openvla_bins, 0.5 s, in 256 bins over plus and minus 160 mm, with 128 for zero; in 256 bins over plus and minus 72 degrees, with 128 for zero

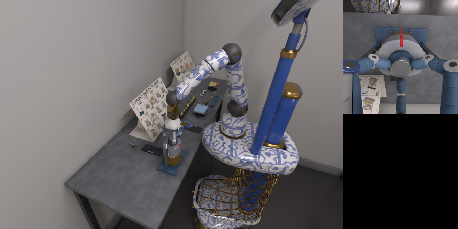R 5 131 1073, -1 82 58, -80 34 -49, 41, tips 0 -29 133, 25 15 133, -24 15 133. Base. Camera 902, 0 -82 -58

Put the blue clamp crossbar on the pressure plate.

134 72 120 128 143 138 103 128 122 132 133 131 133 122 131 133 128 128 128
